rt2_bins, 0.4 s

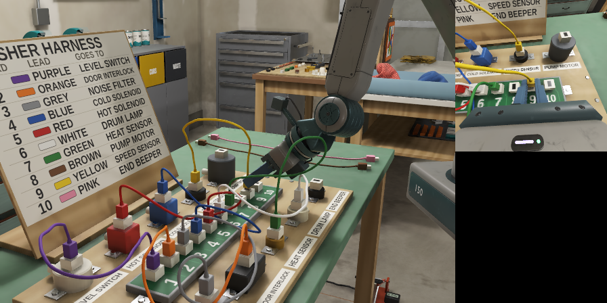R 538 -45 65, 63 -40 -66, -53 -85 1, 15. Base. Camera 672 871 417, -9 -95 -30, -100 9 0

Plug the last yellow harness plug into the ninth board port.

0 129 127 122 128 128 128 255 128 128 128
